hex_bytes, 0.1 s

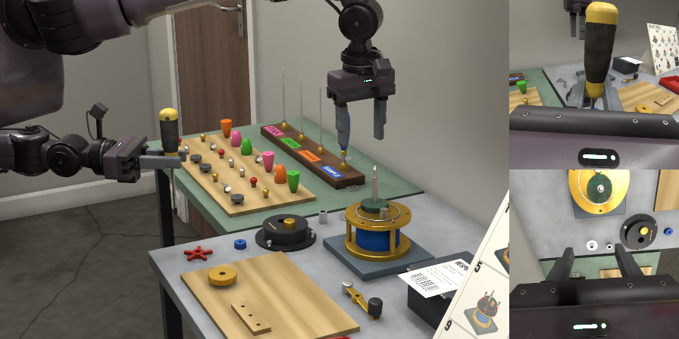R 171 498 1430, 1 100 0, -93 1 -37, 61. L -159 531 1429, 98 0 -20, -20 0 -98, 23. Base. Camera 693, -1 36 93, 100 4 0

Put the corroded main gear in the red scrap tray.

8F98347BB800800800718800800800800800800FF8800800800
